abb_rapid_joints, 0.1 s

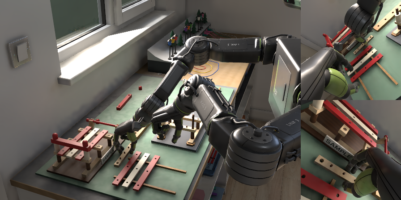R joints 90 6 -118 70 -122 61 -84, 608 -19 26, 0 0 -100, 97 -24 0, 25, tips 15 27 125, 24 66 126, 6 66 125, -10 40 66, -21 40 59. L joints 97 52 -93 126 66 -67 56, 441 122 186, 0 0 -100, -91 42 0, 17, tips 15 -25 124, 15 -69 125, 6 -44 74, -10 -40 66, -21 -39 59. Torso joints 336. Base. Camera 367 988 763, 13 -88 -46, -99 -13 -2
T_ROB_R: MoveAbsJ [90.2,5.9,-117.5,70.0,-121.6,61.1,-84.5], vmax, fine, tool0;
T_ROB_R: g_MoveTo 24.6;
T_ROB_R: Set_thumb [14.7,26.8,124.6];
T_ROB_R: Set_index [23.5,66.4,125.6];
T_ROB_R: Set_middle [6.3,66.4,125.1];
T_ROB_R: Set_ring [-10.2,40.4,66.0];
T_ROB_R: Set_little [-21.3,39.6,59.1];
T_ROB_L: MoveAbsJ [97.4,51.5,-92.7,126.0,65.6,-66.7,55.9], vmax, fine, tool0;
T_ROB_L: g_MoveTo 16.7;
T_ROB_L: Set_thumb [14.9,-24.6,124.1];
T_ROB_L: Set_index [15.3,-68.9,125.2];
T_ROB_L: Set_middle [6.3,-43.8,73.7];
T_ROB_L: Set_ring [-9.7,-40.1,66.2];
T_ROB_L: Set_little [-21.4,-38.9,59.3];
Set_torso [336.0];
Set_base [0.0,0.0,0.0];

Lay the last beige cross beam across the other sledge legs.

T_ROB_R: MoveAbsJ [89.2,6.1,-116.4,69.8,-122.8,61.7,-84.8], vmax, fine, tool0;
T_ROB_R: g_MoveTo 24.4;
T_ROB_R: Set_thumb [14.8,26.6,124.7];
T_ROB_R: Set_index [23.7,66.2,125.7];
T_ROB_R: Set_middle [6.3,66.5,125.1];
T_ROB_R: Set_ring [-10.2,40.5,66.1];
T_ROB_R: Set_little [-21.0,39.6,59.1];
T_ROB_L: MoveAbsJ [97.5,51.5,-92.6,126.0,65.7,-66.7,55.9], vmax, fine, tool0;
T_ROB_L: g_MoveTo 17.2;
T_ROB_L: Set_thumb [15.0,-24.6,124.1];
T_ROB_L: Set_index [15.2,-68.5,125.2];
T_ROB_L: Set_middle [6.3,-43.9,74.0];
T_ROB_L: Set_ring [-9.7,-40.1,66.4];
T_ROB_L: Set_little [-21.2,-38.9,59.0];
Set_base [0.0,-0.1,0.0];
